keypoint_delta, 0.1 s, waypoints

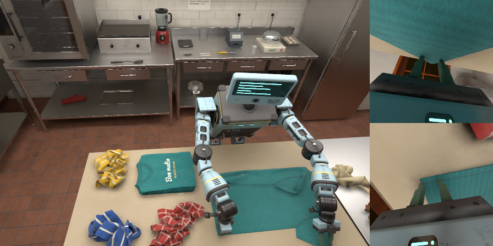R 217 1169 495, 0 100 -1, -12 1 99, 33. L 728 1165 434, 6 82 -58, 99 0 10, 36. Base. Camera 2004, 2 67 75, 100 -3 0

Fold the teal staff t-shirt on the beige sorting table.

R500503500500501495500501504 L500504497496500500505500501 B500500500
